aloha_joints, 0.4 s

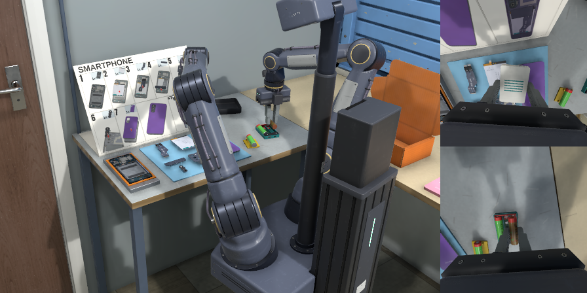R joints -16 -2 -11 109 -21 76 35, 347 -267 46, 0 0 -100, -41 -91 0, 17. L joints -32 35 8 72 -20 87 18, 456 -11 82, 0 0 -100, -41 -91 0, 57. Torso joints 278. Base. Camera -664 972 808, 63 -61 -48, -69 -72 1
[-0.554, 0.614, 0.146, 1.251, -0.355, 1.515, 0.317, 0.52, -0.275, -0.041, -0.194, 1.899, -0.367, 1.327, 0.606, 0.16, 0.278, 0.000, 0.000, 0.000]

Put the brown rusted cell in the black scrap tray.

[-0.553, 0.614, 0.145, 1.250, -0.355, 1.515, 0.316, 0.43, -0.253, 0.153, -0.200, 1.626, -0.323, 1.393, 0.554, 0.09, 0.278, 0.000, 0.000, 0.000]
